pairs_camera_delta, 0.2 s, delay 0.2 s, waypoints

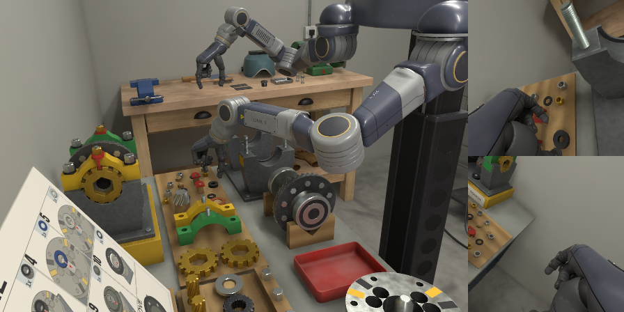R -80 -247 1255, 5 92 38, -93 18 -33, 38, tips 15 10 124, 15 83 125, 6 44 74, -10 40 66, -21 39 60. L -64 44 1075, 3 92 40, 73 25 -64, 26, tips 15 -18 125, 15 -75 125, 6 -43 74, -10 -40 66, -21 -39 59. Base. Camera 505, -5 -92 -39

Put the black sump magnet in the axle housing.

R: position x=+0 y=+0 z=+0 rotation rx=+0.3 ry=+0.5 rz=+0.3 grip=-1 thumb thumb_x=+0 thumb_y=+0 thumb_z=+0 index index_x=+0 index_y=+0 index_z=+0 middle middle_x=+1 middle_y=+0 middle_z=+0 ring ring_x=+0 ring_y=-1 ring_z=+0 little little_x=+0 little_y=+0 little_z=+0 | L: position x=+1 y=+25 z=+11 rotation rx=+0.0 ry=+0.0 rz=-0.1 grip=+1 thumb thumb_x=+0 thumb_y=+0 thumb_z=+0 middle middle_x=+0 middle_y=+0 middle_z=+0 ring ring_x=+0 ring_y=-1 ring_z=+0 little little_x=+0 little_y=+0 little_z=+0 | base forward=+0 left=+0 turn_left=+0.0
